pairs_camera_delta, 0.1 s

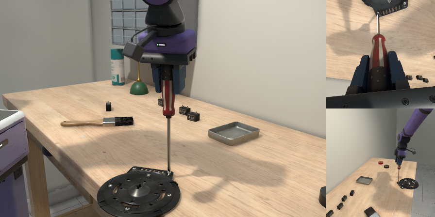R 14 -47 602, 8 90 44, -92 -11 38, 27. Camera 331, 1 -96 -29

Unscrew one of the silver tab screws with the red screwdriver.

position x=-2 y=+2 z=+1 rotation rx=-0.1 ry=-25.6 rz=-8.0 grip=-10
